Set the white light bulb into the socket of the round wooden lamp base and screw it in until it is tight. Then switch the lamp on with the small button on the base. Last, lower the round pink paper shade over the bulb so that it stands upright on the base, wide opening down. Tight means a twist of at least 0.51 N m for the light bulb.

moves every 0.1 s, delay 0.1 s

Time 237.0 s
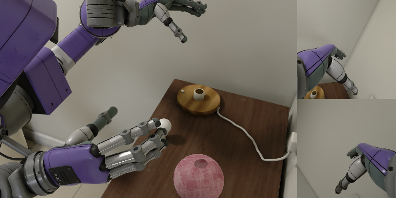C540 R494583336571484568559461429096t515488623i521606624m504606625r487607622e438661277 L527588429586538467455529415096t515512623i521394624m504394625r487393622e459619483

hold
Lm500502500
Li498500500m500519499r500511501
Li496500500m500544485r500542494
Li495500500m502554462r502563467
Lm502539457r503549448
Li498500500m502516471r502521458
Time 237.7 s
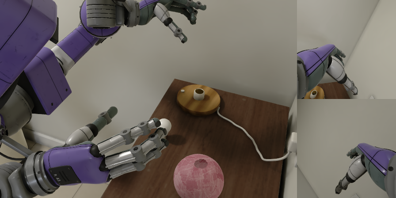C540 R494583336571484568559461429096t515488623i521606624m504606625r487607622e438661277 L527588429586538467455528415080t515512623i517394624m504441607r488440612e459619483

Lr501502478
Lm500501494
Li500501500m500500495
L501504499502501502500t500494502i500506502r500500499
L502510498506503506500t500489501i500511501
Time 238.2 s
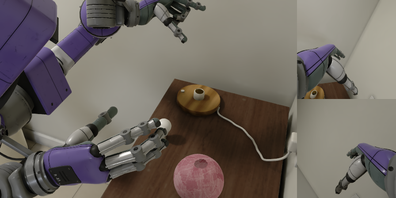C540 R494583336571484568559461429096t515488623i521606624m504606625r487607622e438661277 L527588429586538467455529415071t515512623i515395624m506457575r490460567e459619483

L503517497510506509500t500489501i500515501
L503520496511507511500t500489500i500511500
L504522496512507512500t500496500i500503500r500500499
L504522496513507512500t500484500i500514500m500500498r500500498
L503522495512508511500t500497500i500501500m500500501r500499500
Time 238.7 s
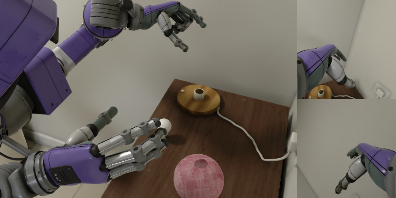C540 R494583336571484568559461429096t515488623i521606624m504606625r487607622e438661277 L528597427576557467442533425048t515497625i515411626m506457574r490460566e459622483

L501521495512509511500t500491500i500508500m500500499r500500499
L500521496512510511500t500504500i500494500m500500501r500500501
L500521496512510511500
L500521496511510510500
L499520496511511510500
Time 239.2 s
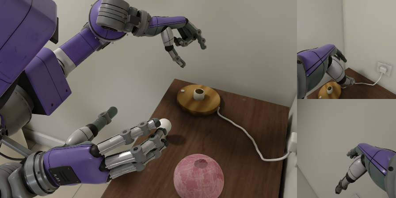C540 R494583336571484568559461429096t515488623i521606624m504606625r487607622e438661277 L528609425557577471425535444041t515492625i515414626m506457574r490460566e460625483

L498520495511512510500
L497519496510513509500
L497519496510513509500
L497519496510513509500
L496518496510513508500
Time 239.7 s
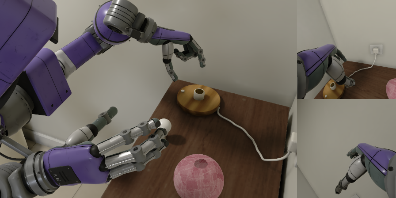C540 R494583336571484568559461429096t515488623i521606624m504606625r487607622e438661277 L527620423537590477410529469044t515494625i515413626m506457574r490460566e461628483

L495518496509514508500
L495518496509515508500
L495516496508515507500
L494516496508515507500
L494516496508515507500
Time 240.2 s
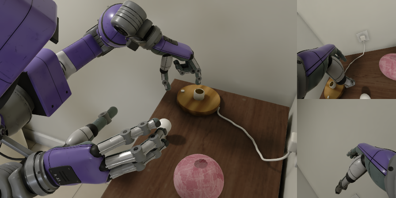C540 R494583336571484568559461429096t515488623i521606624m504606625r487607622e438661277 L523630421519597486402518497044t515494625i515413626m506457574r490460566e461631482

L494515496507516506500
L494514496506516505500
L493514496506516505500
L493514497506517505500
L491519499504514504500
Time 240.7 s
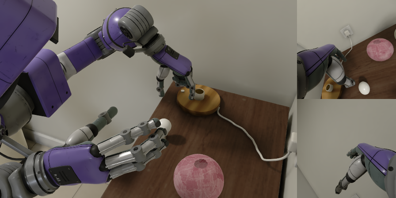C540 R494583336571484568559461429096t515488623i521606624m504606625r487607622e438661277 L520638419505600495404506527044t515494625i515413626m506457574r490460566e462633482

L488527502503510503500
L486530504502505502500
L487528505501502501500
L491519504
L496509502
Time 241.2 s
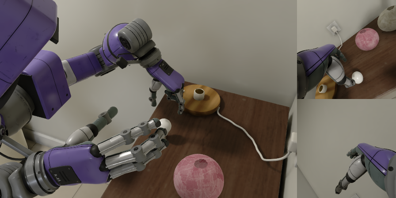C540 R494583336571485568559461429096t515488623i521606624m504606625r487607622e438661277 L513650420500600500409501542044t515494625i515413626m506457574r490460566e460651479

hold
hold
L501501500t500502500i500498500
L501512501t500500499i500500499
L501525501t500495500i500505500m500500499r500500498
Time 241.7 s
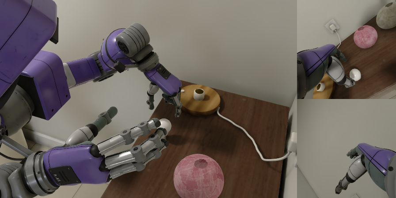C540 R494583336571484568559461429096t515488623i521606624m504606625r487607622e438661277 L512653421500600500409500542045t515494625i515412626m506457574r490460566e459654478

L501530501500500501500t500497500i500502500m500499500r499500500
L501527501t500497500i500503500r499500500
L500522500t500494500i500507500m500500499r500500499
L500517500t500497500i500504500m500501500r501500501
L500509500t500499500r501500501
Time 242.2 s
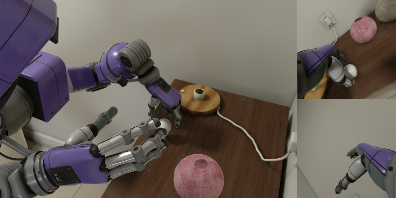C540 R494583336571484568559461429096t515488623i521606624m504606625r487607622e438661277 L513666421499600500409499542037t515489625i515418626m506456574r489460565e453664475

Lt500493499i500507499m500500499r500500499
L500500500t499500500i500502500m500500501r499500500
Lt500495500i500507500m500500499r500500499
Lt500499500i500502500m500500501r500500501
Lt500496500i500505500
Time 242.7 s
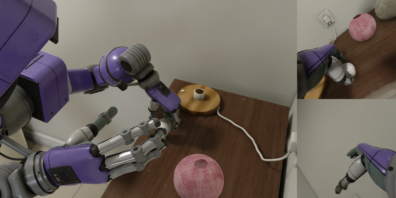C540 R494583336571484568559461429096t515488623i521606624m504606625r487607622e438661277 L513668421499600500409499542029t515485624i515424625m506457574r490460565e452666475

Lt500499500i500502500
Lt500494499i500507499m500500499r500500499
Lt501488498i501512497m500500497r500500497
Lt501486498i502514497m500500497
Lm500500497r500500497
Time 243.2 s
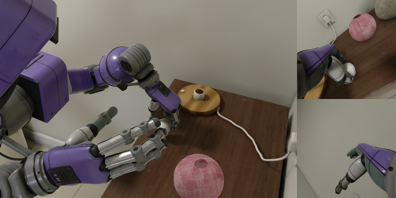C540 R494583336571484568559461429096t515488623i521606624m504606625r487607622e438661277 L513668421499600500409499542025t515482624i515428625m506457572r490460564e452666475

Lt500485497i501514497m500500497r500500497
Lm500500497
Lm500500497r500499497
L500498500
L500490501t501486498m500500497r500499497
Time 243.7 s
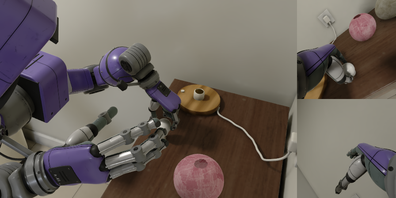C540 R494583336571484568559461429096t515488623i521606624m504606625r487607622e438661277 L513668421499600500409499542024t515481624i515428625m506457567r490459559e452666475

L501479502
L502466503
L504459505500499499500m500499498r500499499
L508465511500494499500
L512477517500489500500
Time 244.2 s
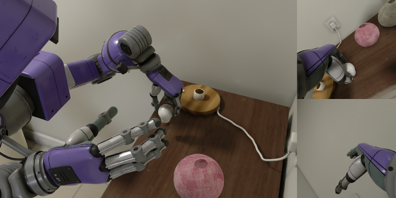C540 R494583336571484568559461429096t515488623i521606624m504606625r487607622e438661277 L514653423501600500409500541024t515481624i515428625m506456564r490458557e458656478

L515488520500485500500
L516495522500482500500
L516499522500482500500
L517499522500482500500
L516499522501482500500
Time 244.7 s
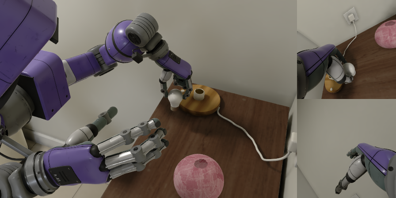C540 R494583336571484568559461429096t515488623i521606624m504606625r487607622e438661277 L522648434500600500401500513025t515481624i515428625m506456563r490458556e459649480

L516499522501482499500
L516499522500482499500
L517499522500482500500
L516498522501482500500
L516498522501482499500
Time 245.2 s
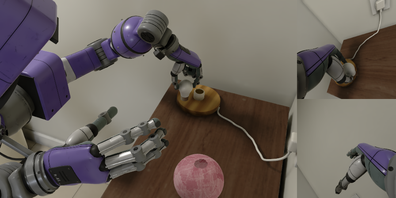C540 R494583336571484568559461429096t515488623i521606624m504606625r487607622e438661277 L531648446500600500402500481025t515481624i515428625m506456563r490458556e460644481

L516499522500482499500
L516499521500483500500
L516499520500484500500
L515499519500485499500
L514503520500488499500
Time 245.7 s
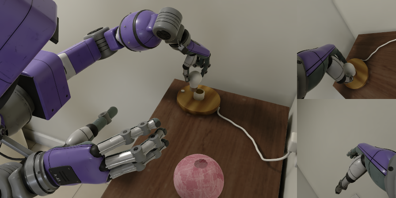C540 R494583336571484568559461429096t515488623i521606624m504606625r487607622e438661277 L539647457500600500412500452025t515481624i515428625m506456563r490458556e461634482

L514507520501491500500
L512510516
L510510513
L505507507500500499500
L502503503
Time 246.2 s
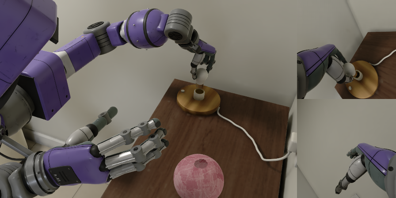C540 R494583336571484568559461429096t515488623i521606624m504606625r487607622e438661277 L545651465500600500418500443025t515481624i515428625m506456563r490458556e461629483

Lt500486497m500499499r500499499
hold
hold
L500502500
L500504500
L500505500
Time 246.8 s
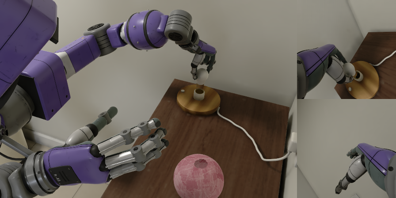C540 R494583336571484568559461429096t515488623i521606624m504606625r487607622e438661277 L545652466501600500418501443025t515481624i515428625m506455562r490457556e461631482

L501505500
L501505500
L500505500500499501500
L500505499
L500504500
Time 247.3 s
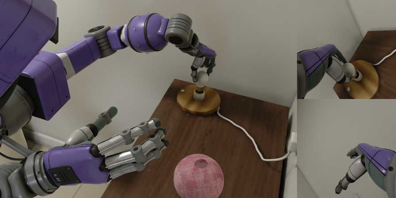C540 R494583336571484568559461429096t515488623i521606624m504606625r487607622e438661277 L545655466500600500418500442025t515481624i515428625m506455562r490457556e461632482

L500505500
L500505500
L500505500
L500505500
L500505500
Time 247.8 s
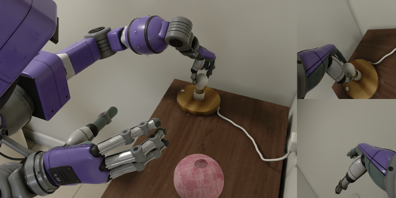C540 R494583336571484568559461429096t515488623i521606624m504606625r487607622e438661277 L545657466500600500419500442025t515481624i515428625m506455562r490457556e461634482

L500505500
L500505500
L500505500
L500505500
L500505500
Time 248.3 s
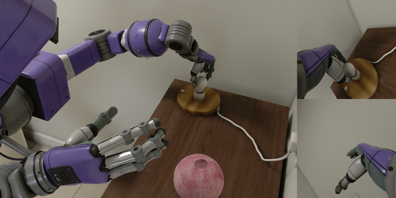C540 R494583336571484568559461429096t515488623i521606624m504606625r487607622e438661277 L545660466500600500419500442025t515481624i515428625m506455562r490457556e461636482

L500500500
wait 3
L500500500
hold
Lt501495499i501505499m500500501r500500501
Lt500504500i500496500m500500502r500501502
Lt500505500i500495500m500500503
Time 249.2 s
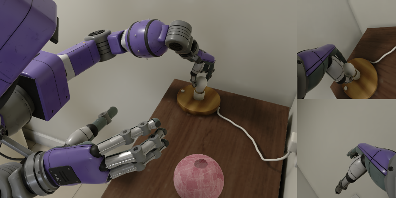C540 R494583336571484568559461429096t515488623i521606624m504606625r487607622e438661277 L545660466500600500419500442026t515482624i515428625m506455562r490457556e461636482

Lr500501502
Lt500502500m500500502r500500502
Lm500501502r500500502
Lt500499500i500501500
Lt500495500i500505500r500500501
Lt501490499i501510499m500500501r500500501
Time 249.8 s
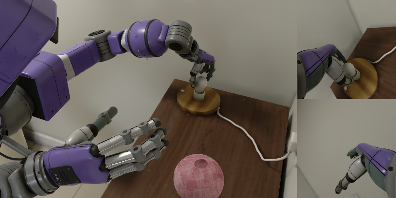C540 R494583336571484568559461429096t515488623i521606624m504606625r487607622e438661277 L545660466500600500419500442031t514486624i515424625m506456567r490458560e461636482

Lt501487498i501513498
Lt498489498i502512498
Lt497489499i503511498m500500501r500500501
Lt495489499i504511498
Lt494488499i505512498
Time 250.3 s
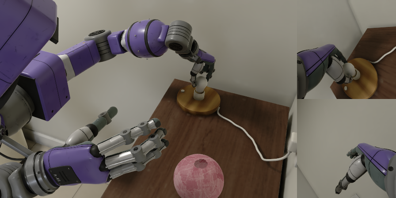C540 R494583336571484568559461429096t515488623i521606624m504606625r487607622e438661277 L545660466500600500419500442025t513482624i516428625m506456568r490458561e461636482

Lt494487499i506513498
Lt494486498i506514497
Lt495484498i505514497
Lt496484499i503514497
Lt498485499i500514497
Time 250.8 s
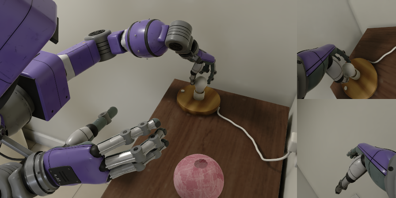C540 R494583336571484568559461429096t515488623i521606624m504606625r487607622e438661277 L545660465500600500419500442019t500477624i529432625m506456568r490458561e461636482

Lt496497500i503503500
Lt496501500i504499500
Lt496502500i503498500
Lt501505500i499495500
Lt510508500i491492500
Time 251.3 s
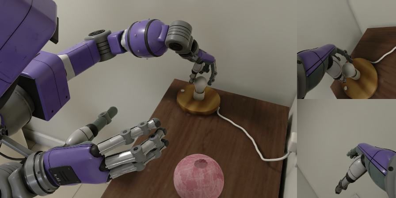C540 R494583336571484568559461429096t515488623i521606624m504606625r487607622e438661277 L545660466500600500419500442017t493477624i536433625m506456568r490458561e461636482

Lt517509500i484491500m500500501
Lt518507500i483494500
Lt512501500i489500500
Lt505493499i495507499
Lt501488498i499512498
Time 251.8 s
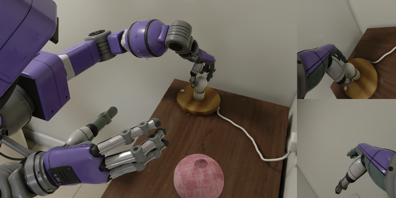C540 R494583336571484568559461429096t515488623i521606624m504606625r487607622e438661277 L545660466500600500419500442030t514485624i516425625m506456569r490458561e461636482

Lt498488498i501512498
Li502511498
Lt497489498i504511498
Lt495488499i505511498
Lt494487499i506512498
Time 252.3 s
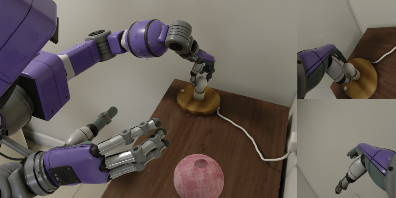C540 R494583336571484568559461429096t515488623i521606624m504606625r487607622e438661277 L545660466500600500419500442025t512481624i517428625m506456569r490458561e461636482

Lt493486499i506513498
Lt494485499i505514498
Lt496484499i504514498
Lt498485499i502514497
Lt495496499i504504499
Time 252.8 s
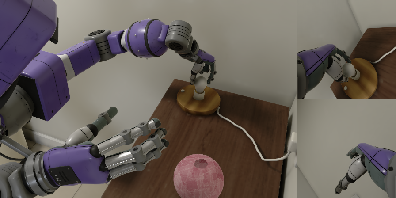C540 R494583336571484568559461429096t515488623i521606624m504606625r487607622e438661277 L545659465500600500419500442017t499476624i530433626m506456569r490458561e461636482

Lt496499500i504500500
Lt495501500i503497500
L500501500t499503500i501496500
Lt506507500i494493500
Lt515509500i486492500
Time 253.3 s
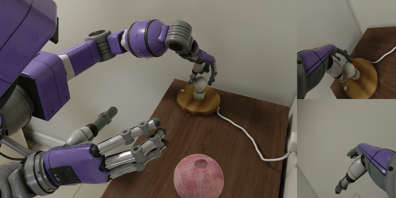C540 R494583336571484568559461429096t515488623i521606624m504606625r487607622e438661277 L545660466500600500419500442018t493477624i535432625m506456569r490458561e461636482

Lt518508500i482493500
Lt514503499i486498499
Lt508496499i493504499
Lt503490499i498510499
Lt502488499i501512499
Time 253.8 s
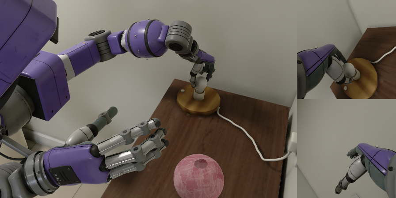C540 R494583336571484568559461429096t515488623i521606624m504606625r487607622e438661277 L545660466500600500419500442027t514483624i515426625m506456569r490458561e461636482

Lt498489499i502511499
Lt497489498i503511498
Lt496489498i505512497
Lt495488498i506512497
Lt494487499i506513498
Lt494485499i505513498
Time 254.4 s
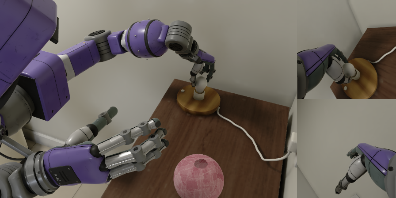C540 R494583336571484568559461429096t515488623i521606624m504606625r487607622e438661277 L545660466500600500419500442024t509481624i520429625m506456569r490458561e461636482

Lt495485499i504514498
Lt498485499i503514497
Lt500485499i501513497
Lt496498500i503502500
Lt495502500i504498500
